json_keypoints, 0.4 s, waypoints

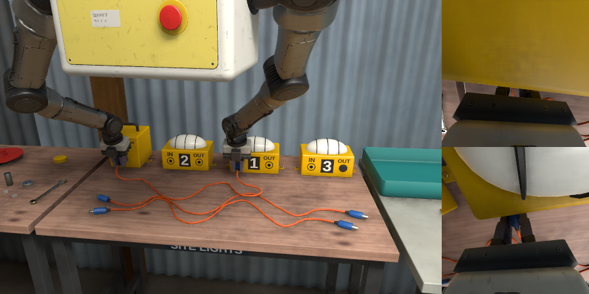R 543 21 45, 20 3 -98, 17 -99 1, 18. L 464 458 44, 28 6 -96, 17 -98 -1, 18. Base. Camera -588 -300 589, 88 30 -37, 31 -95 -2
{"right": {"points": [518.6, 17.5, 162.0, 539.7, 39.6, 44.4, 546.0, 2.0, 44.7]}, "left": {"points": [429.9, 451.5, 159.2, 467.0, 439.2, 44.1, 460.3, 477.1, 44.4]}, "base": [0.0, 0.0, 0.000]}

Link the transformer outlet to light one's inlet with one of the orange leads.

{"right": {"points": [545.5, 20.4, 169.9, 574.0, 36.1, 53.9, 577.6, 16.2, 53.9]}, "left": {"points": [439.7, 452.6, 164.3, 477.8, 449.2, 50.1, 474.3, 469.1, 50.1]}}
